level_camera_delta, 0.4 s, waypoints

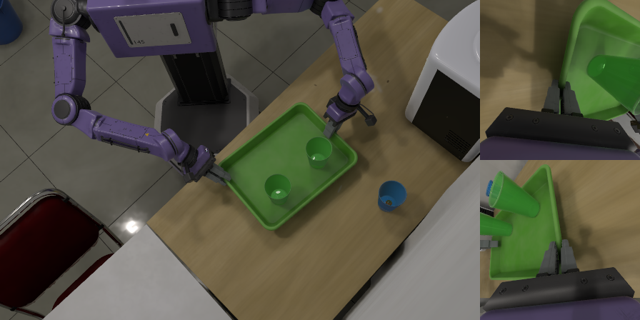R -203 1367 502, 68 68 -27, -69 48 -55, 11. L 124 1374 645, -31 92 -25, -71 -40 -57, 10. Camera 1432, -10 92 38, 99 11 0

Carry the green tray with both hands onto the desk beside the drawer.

R405500367499506500489 L414499350500506501490
